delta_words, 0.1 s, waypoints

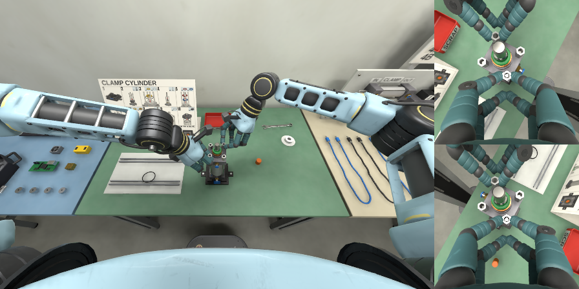R 42 429 313, -40 89 -21, -46 0 89, 7, tips 19 -12 130, 19 12 130, -19 5 128, -19 -6 128. L -41 430 249, 39 90 21, 46 0 -89, 7, tips 18 12 130, 19 -11 130, -19 -6 128, -19 5 128. Base. Head 0 54. Camera 622, 0 81 58, 100 0 0

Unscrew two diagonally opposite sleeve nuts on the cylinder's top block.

R left 11 away 9 ccw 44 close 7t500513494i500479489m500484491r500516491 L right 11 up 1 near 9 ccw 44 close 7t500486494i500522489m500516490r500484490 B500500500 E500499
